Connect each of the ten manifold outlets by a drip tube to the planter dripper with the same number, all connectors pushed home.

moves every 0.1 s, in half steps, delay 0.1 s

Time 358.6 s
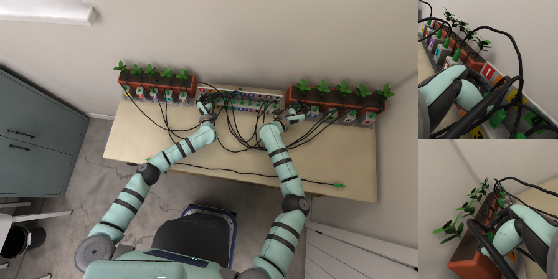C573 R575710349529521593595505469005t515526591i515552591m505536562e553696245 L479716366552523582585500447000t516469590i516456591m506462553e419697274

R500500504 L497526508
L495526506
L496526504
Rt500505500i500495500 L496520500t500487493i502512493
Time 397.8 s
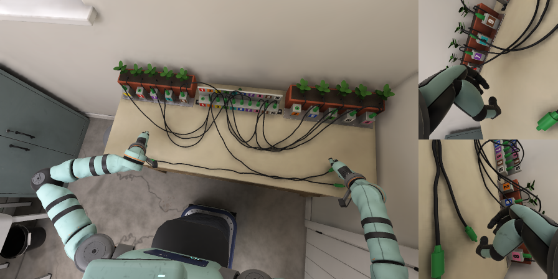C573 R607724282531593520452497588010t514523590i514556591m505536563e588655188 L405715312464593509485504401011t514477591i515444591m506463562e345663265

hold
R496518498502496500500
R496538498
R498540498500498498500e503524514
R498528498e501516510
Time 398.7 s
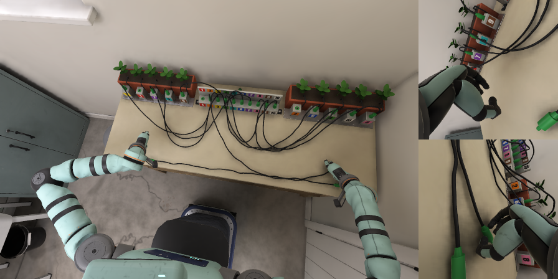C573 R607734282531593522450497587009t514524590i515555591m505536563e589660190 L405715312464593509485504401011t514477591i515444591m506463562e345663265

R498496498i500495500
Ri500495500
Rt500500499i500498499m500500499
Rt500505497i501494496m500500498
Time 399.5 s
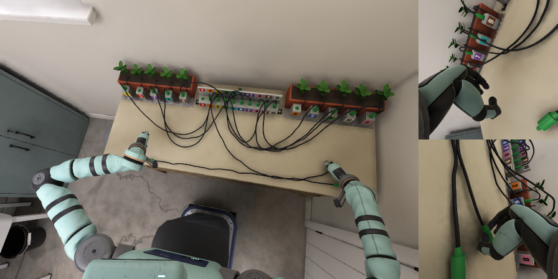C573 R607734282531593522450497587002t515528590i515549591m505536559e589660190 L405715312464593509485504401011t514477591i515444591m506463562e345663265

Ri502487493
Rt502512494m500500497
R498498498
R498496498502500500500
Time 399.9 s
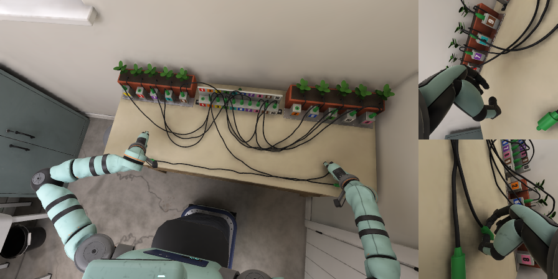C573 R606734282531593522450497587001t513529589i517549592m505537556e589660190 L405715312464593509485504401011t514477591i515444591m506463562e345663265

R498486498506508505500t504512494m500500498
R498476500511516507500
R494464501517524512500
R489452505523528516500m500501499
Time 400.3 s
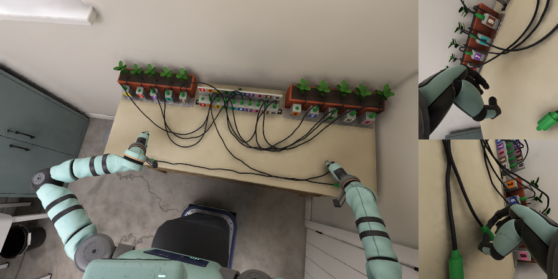C573 R606731282529592525458489590001t514529590i517549592m505537554e588657188 L405715312464593509485504401011t514477591i515444591m506463562e345663265

R487442513528532519500
R482436518532532521500
R478436524534530525500
R477438528533530527500
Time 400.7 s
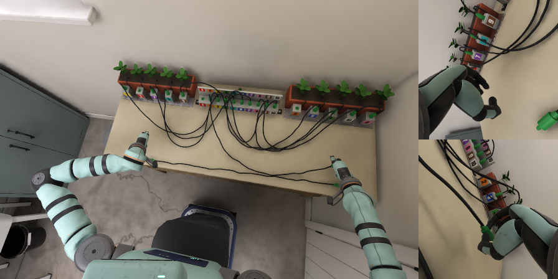C573 R603718286523590538484465592002t514529590i517549592m505537553e587650185 L405715312464593509485504401011t514477591i515444591m506463562e345663265

R475440534535528528500
R472444537535526528500
R470450541533524529500
R471454545533524531500
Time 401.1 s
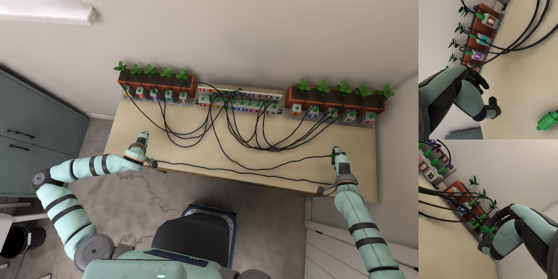C573 R597706294514581557513442580002t514529590i517549592m505537553e587650186 L405715312464593509485504401011t514477591i515444591m506463562e345663265

R471458549533524531500
R469464549533522533500
R469470551533522533500
R471476553533522533500
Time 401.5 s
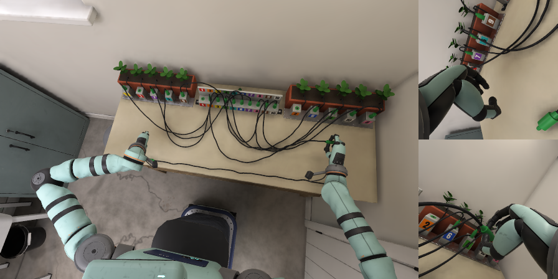C573 R591697306506568573542432560002t514529590i517549592m505537553e588658193 L405716312464593509485504401011t514477591i515444591m506463562e345663265

R473482554531522535500
R473488552528522537500t504512495i501487491
R473494552528522537500
R475498552528524537500
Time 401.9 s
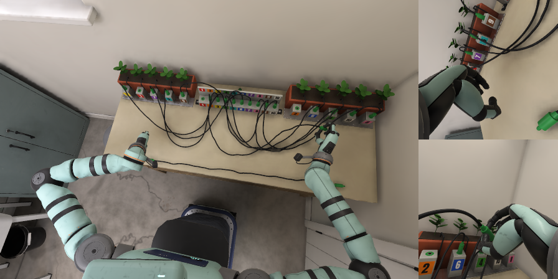C573 R585694319503551586569436535002t515528590i517549592m505537553e587671205 L405716312464593509485504401011t514477591i515444591m506463562e345663265

R477504550526524539500
R479508548524524539500
R482514544520526540500
R484518541520526540500
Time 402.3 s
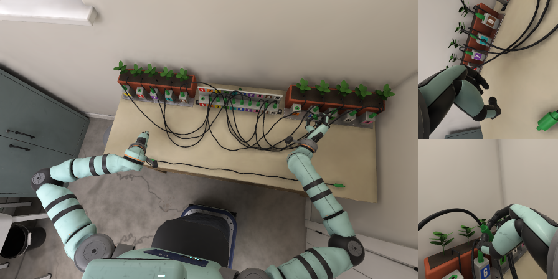C573 R581696331507535593589456510002t516528590i517549592m505537553e579684220 L405716312464593509485504401011t514477591i515444591m506463562e345663265

R488522537518526540500
R491522533516528538500
R491522525513528535500
R494520518509524531500
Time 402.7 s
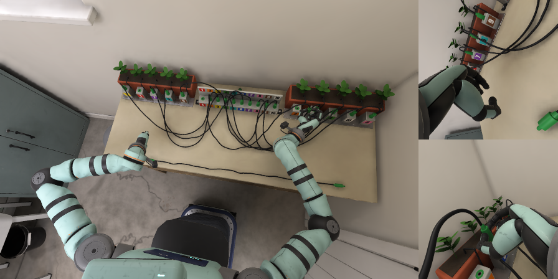C573 R579701339517526595598485486002t516528590i517549592m505537553e569692232 L404716312464593509485504401011t514477591i515444591m506463562e345663265

R497512512506518523500
R497508506503514514500
R500502500501508508500
hold
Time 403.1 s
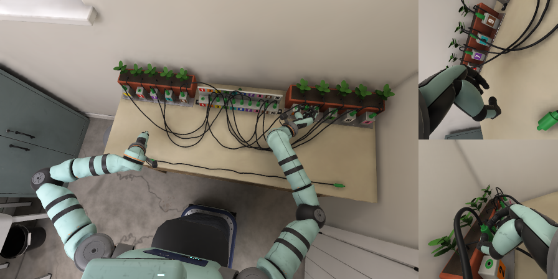C573 R578705342525526593596501474002t516528590i517549592m505537553e564693237 L404716312464593509485504401011t514477591i515444591m506463562e345663265

hold
hold
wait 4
R493504507496502500500
R488510519494506499500
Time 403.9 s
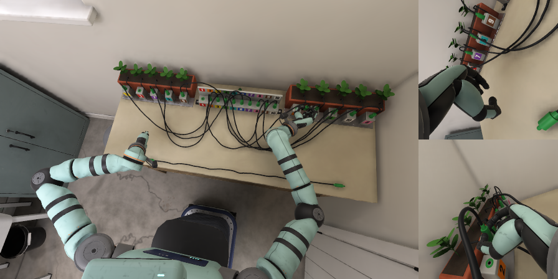C573 R578705342526527593596502473002t516528590i517549592m505537553e563693238 L404716312464593509485504401011t514477591i515444591m506463562e345663265

R484516523492506499500
R482518520492506499500
R486518515
R493514507498502500500
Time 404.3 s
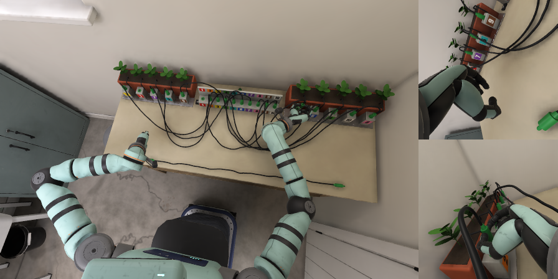C573 R575709347530531590595499469002t516528590i517549592m505537553e555694244 L404716312464593509485504401011t514477591i515444591m506463562e345663265

R498506500e491496509
Rt500514493i501486492
R500496496500500502500
hold
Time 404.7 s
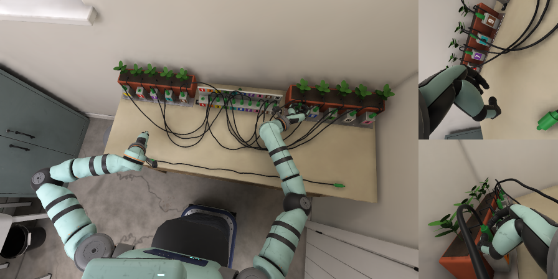C573 R575711348530532590595499468002t516528590i517549592m505537553e555693245 L404716312464593509485504401011t514477591i515444591m506463562e345663265

hold
hold
hold
hold
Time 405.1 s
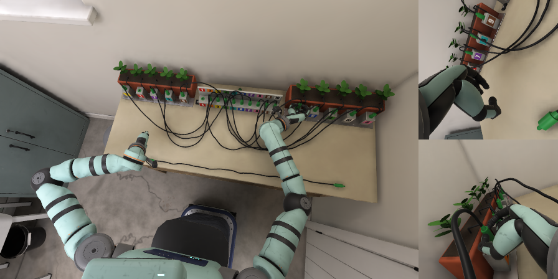C573 R575711348530532590595500468002t514528590i517549592m505537553e555693245 L404716312464593509485504401011t514477591i515444591m506463562e345663265

hold
hold
R498496500502500502500
R496496502504500504500
R496500502504500502500
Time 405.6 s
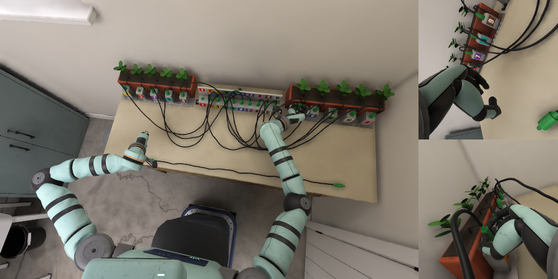C573 R574711348530532590595501468002t514528590i517549592m505537553e554693245 L404716312464593509485504401011t514477591i515444591m506463562e345663265

R498504498
R500506496502500502500
R500506496504500504500
R502506496505500507500
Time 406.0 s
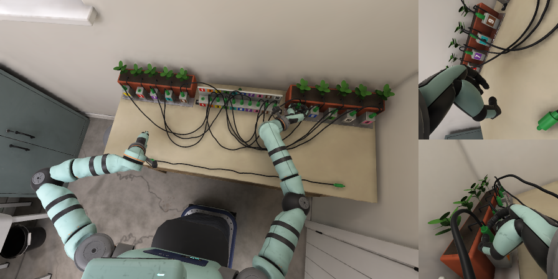C573 R574713348529531590595503468002t514528590i517549592m505537553e554694245 L404716312464593509485504401011t514477591i515444591m506463562e345663265

R502506496507500509500
R502508498505500507500
R502510498504500504500
R502510498
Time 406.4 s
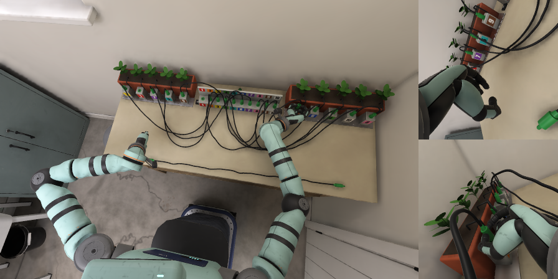C573 R574714348528528592595509469002t515528590i517549592m505537553e554696244 L404715311464593509485504401011t514477591i515444591m506463562e345663265

R500510496
hold
R502508498
hold
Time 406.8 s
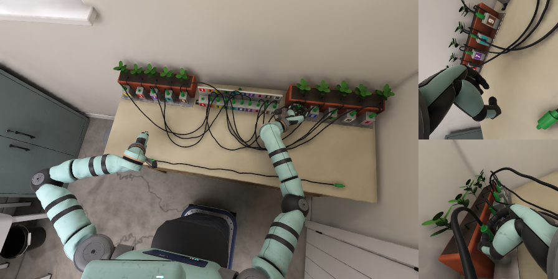C573 R574714348528528592594510469002t515528590i517549592m505537553e554696244 L404716311464593509485504401011t514477591i515444591m506463562e345663265

hold
R500500498
R500498498t501509496i501490494m500500502
Rt500501499i499499497m500500505
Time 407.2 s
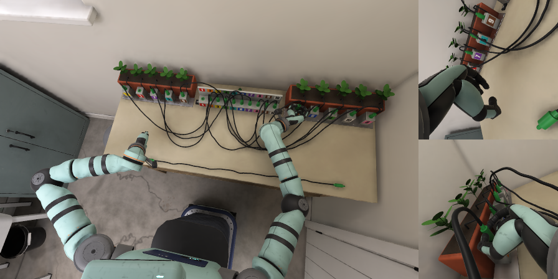C573 R574714348528528592594510469002t515528590i517549592m505537553e554696244 L404716312464593509485504401011t514477591i515444591m506463562e345663265

R500498498t500495501i498506499m500501506
Rt499495501i496508500m500499507
Rt499495501i497507500m500500504
Ri497505500m500499503
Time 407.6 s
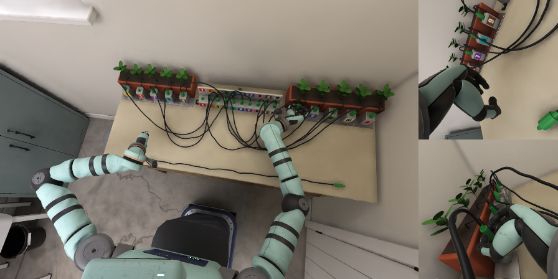C573 R574714348528528592594510469008t515525590i516553591m505538559e554696244 L404716312464593509485504401011t514477591i515444591m506463562e345663265

Rt500499500i498503500
hold
hold
R500484498i499500500
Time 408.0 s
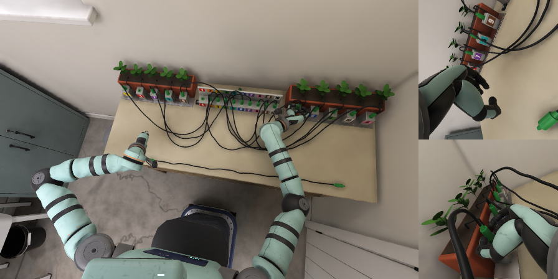C573 R574714348528528592594510469012t514523591i514558592m505537562e554696244 L404716312464593509485504401011t514477591i515444591m506463562e345663265

R500474498i499499500
R500476496i499498500
R500484496
R500490498i499498500
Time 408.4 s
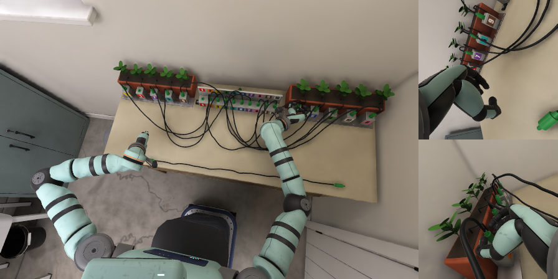C573 R574710348528528592594510468011t514522591i514557592m505537562e555694244 L404716312464593509485504401011t514477591i515444591m506463562e345663265

hold
hold
Rt500502500i500497500
Rt500504500i500495500
Rt500504500i501495500
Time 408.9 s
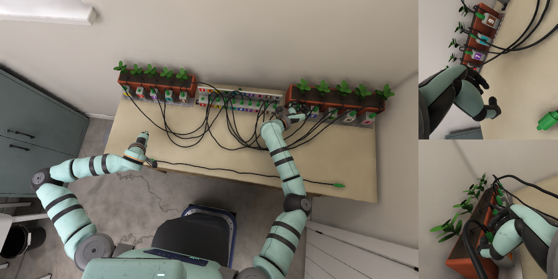C573 R574710348528528592594510468008t514524591i515554592m505537562e555694244 L404716312464593509485504401011t514477591i515444591m506463562e345663265

Rt500503500i501494500
Rt500502500i501494500
Rt500502500i500495500
Rt500502500i500495500
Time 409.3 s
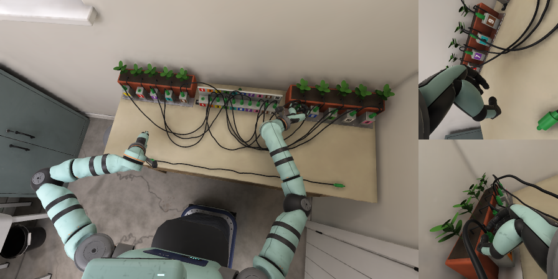C573 R574710348528528592594510469002t515527591i515547592m505537562e555694244 L404716312464593509485504401011t514477591i515444591m506463562e345663265

Rt500503500i501495499
Rt500501500i501497499
Rt500506497i501494496m500500499
Rt501512493i502489492m500500497
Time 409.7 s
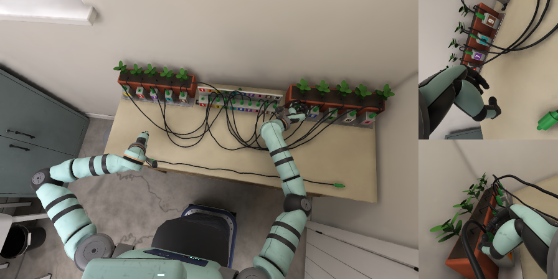C573 R574710348528528592594510469000t515529591i516545592m505536562e555694244 L404716312464593509485504401011t514477591i515444591m506463562e345663265

Rt502516491i503485489
Ri503486490m500500497
Rm500500497
hold
Rm500500497
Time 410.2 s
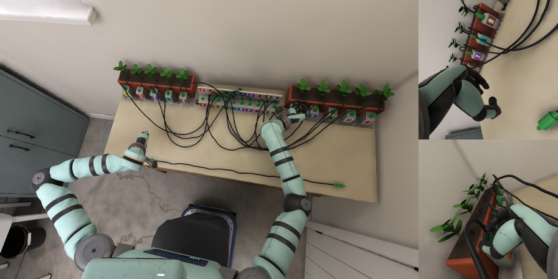C573 R574710348528528592594510469000t515530590i516543591m505537557e555694244 L404716312464593509485504401011t514477591i515444591m506463562e345663265

hold
hold
Rm500500498
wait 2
R502500498m500501499
R502502498
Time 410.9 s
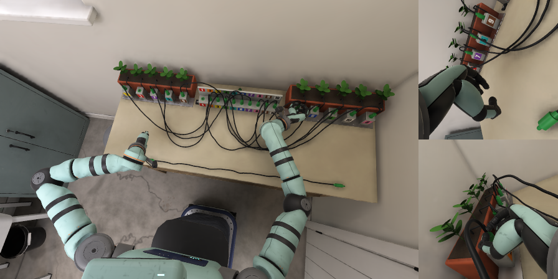C573 R575710348528528592594510469000t515530590i516543591m505537554e555694244 L404716312464593509485504401011t514477591i515444591m506463562e345663265

R502510498
R502518500
R502522500
R504526500
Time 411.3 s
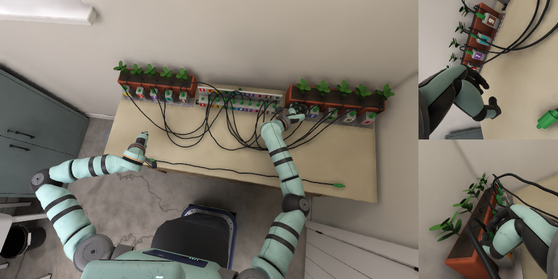C573 R574711348528527592595510469000t515530589i516543590m505538553e554695244 L404715311464593509485504401011t514477591i515444591m506463562e345663265

R508528503
R510530503
R506528501
R502518496i502487492m500500499
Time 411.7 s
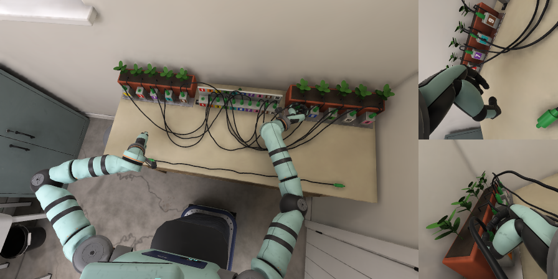C573 R575712349528528592595509469000t516530589i517543590m505538553e553695245 L404716311464593509485504401011t514477591i515444591m506463562e345664265

R500508496t500509496i501492495m500500501
R498500496t499501500i499503500m500499506
R500496496t499494502i499511501m500500507 L502496500
R500492496t498493502i498512501m500501506
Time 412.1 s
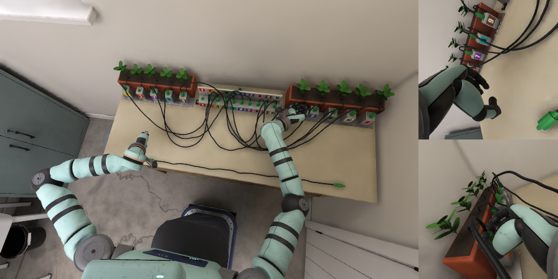C573 R575712349527529592594510469000t515529589i516547591m505537558e554695244 L404716312464593509485504401011t514477591i515444591m506463562e345664265

R501490494t499492502i498511501m500500505
Rt499496500i498505500
R499492494t500499500i499500500
hold
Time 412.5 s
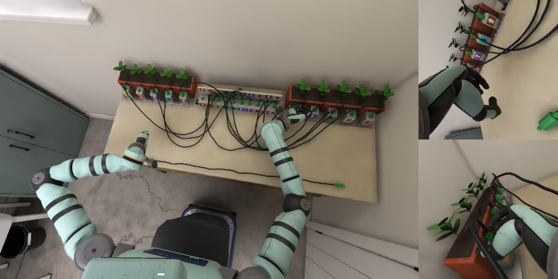C573 R575711348528528592594510469011t514522591i514557592m505537562e555695244 L404715312464593509485504401011t514477591i515444591m506463562e345663265

Rt500501500
R500498498i500499500
R500498496
R497496488e506496499
R494494477
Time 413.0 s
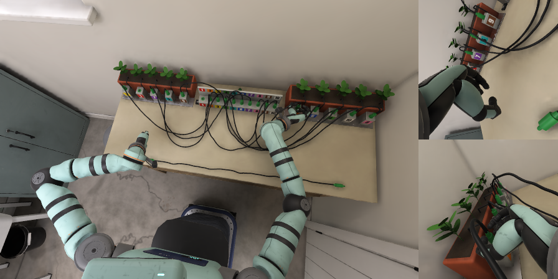C573 R574711347528528592594510468010t514523591i514555592m505537563e556695243 L404716312464593509485504401011t514477591i515444591m506463562e345663265

R491494465i500501500
R488496461
R493496473
hold
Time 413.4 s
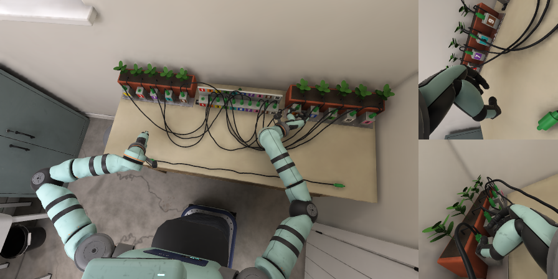C573 R572711341528528592594510469010t514524591i514556592m505537563e560696239 L404715312464593509485504401011t514477591i515444591m506463562e345663265

hold
hold
hold
hold
B496500500
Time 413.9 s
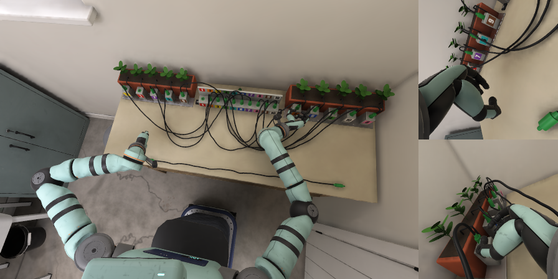C573 R572711341528528592594510469010t514524591i514556592m505537563e560696239 L404716312464593509485504401011t514477591i515444591m506463562e345663265

B485500500
B474500500
B472500500
B482500500
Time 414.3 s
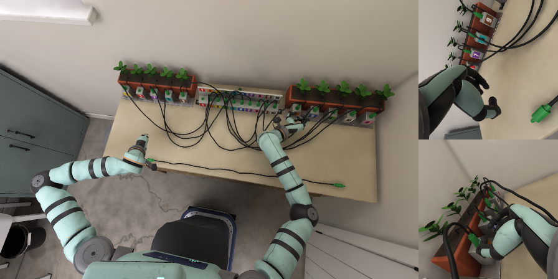C573 R571711334528528592594510469010t514524591i514556592m505537563e559695229 L403716305464593509485503401011t514477591i515444591m506463562e343663256

hold
hold
hold
hold
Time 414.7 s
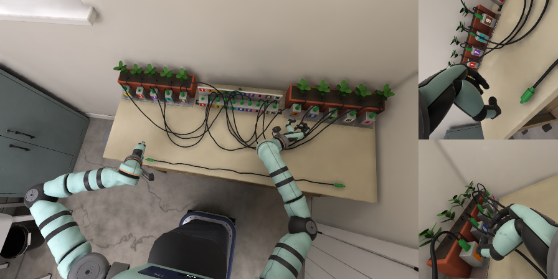C573 R571711331528528592594510469010t514524591i514556592m505537563e558696229 L403716302464593509485503401011t514477591i515444591m506463562e343664255

hold
hold
hold
hold
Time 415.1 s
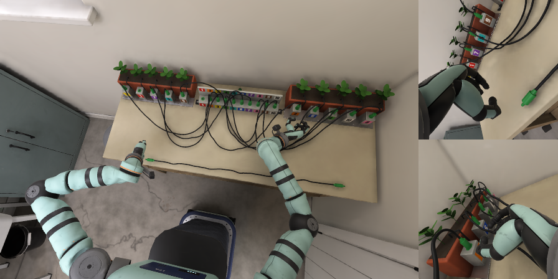C573 R571710330528528592594510469010t514524591i514556592m505537563e559696228 L402715301464593509485504401011t514477591i515444591m506463562e343663255

hold
R500498500500498500500
R501494494502492496500
R503492490503482490500 L501494494
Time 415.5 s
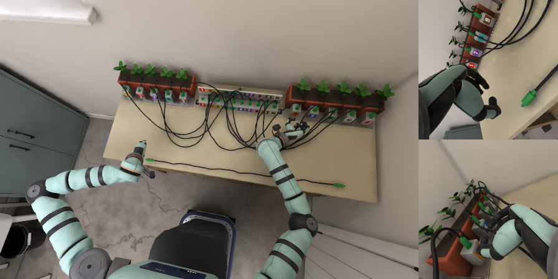C573 R571711331526528592595510470010t514524591i514556592m505537563e560696227 L402716302464593509485504401011t514477591i515444591m506463562e343663255

R505492490503472486500 L500492496
R509492489504464482500
R512490483502458476500
R514486477503456474500
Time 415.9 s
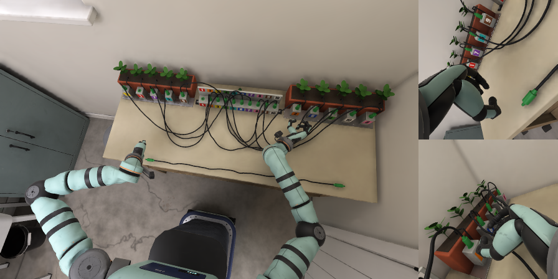C573 R571709329508524597600498492010t514524591i514556592m505537563e568696217 L402715301464593509485504401011t514477591i515444591m506463562e343663255

R519484470499456472500 L500496496
R522482462497458470500 L500498496
R525482454493460469500 L500500496498500500500
R527482448489462467500 L502502496
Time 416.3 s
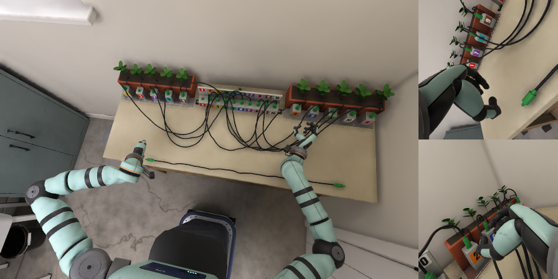C573 R575707322482527595594477524010t514523591i514556592m505537563e578690202 L403715301464593509485503401011t514477591i515444591m506463562e343663255

R532482441485464466500 L503502494
R537482435481466464500 L501502494500500502500
R539482430477468464500 L501502494498500502500
R542486426475472465500 L503502492
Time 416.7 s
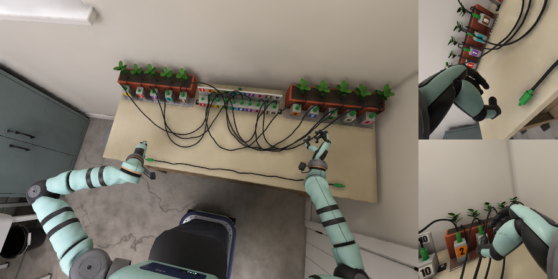C573 R581705311469542585578460548010t514523591i514556592m505537563e584679191 L403716300463593508485503401011t514477591i515444591m506463562e344664255

R542490424473476465500 L503502492498498500500
R542494424472478463500 L503502492
R542500426467478465500 L503502492500498502500
R541504428465480464500 L503500492
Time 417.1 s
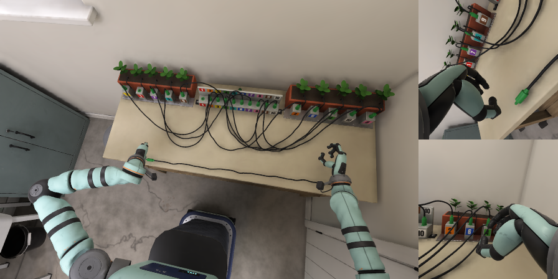C573 R590704294469566568555454570010t514523591i514556592m505537563e587664178 L404717299463593506486501401011t514477591i515444591m506463562e344664256

R541508432465484464500 L503500492
R537514435465486466500 L501500490498500500500
R534518441463488466500 L501502490
R531522447463488466500 L501502492
